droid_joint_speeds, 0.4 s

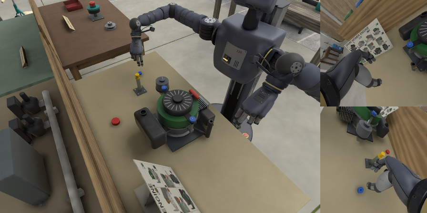R joints 88 94 -85 101 119 -68 -50, 428 -443 895, 0 1 -100, 61 79 0, 42, tips 15 18 124, 24 76 126, 6 75 125, -10 40 66, -21 39 60. L joints 110 71 -73 119 86 -93 47, 460 299 1072, 0 0 -100, -100 1 0, 63, tips 15 -8 124, 24 -85 125, 6 -85 125, -10 -40 66, -21 -39 60. Torso joints 569. Base. Camera 932 450 1639, -37 -53 -76, -78 62 -4

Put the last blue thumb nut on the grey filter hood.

[-0.21, 0.01, -0.20, -0.30, 0.18, 0.20, -0.52, 0.56, 0.000, 0.000, 0.000, 0.000, 0.000, 0.000, 0.000, 0.000, 0.000, 0.000, 0.000, 0.000, 0.000, 0.000, 0.000, 0.00, 0.00, 0.00, 0.00, 0.00, 0.00, 0.00, 0.35, 0.000, 0.000, 0.000, 0.000, 0.000, 0.000, 0.000, 0.000, 0.000, 0.000, 0.000, 0.000, 0.000, 0.000, 0.000, 0.000, 0.000, 0.000, 0.000]
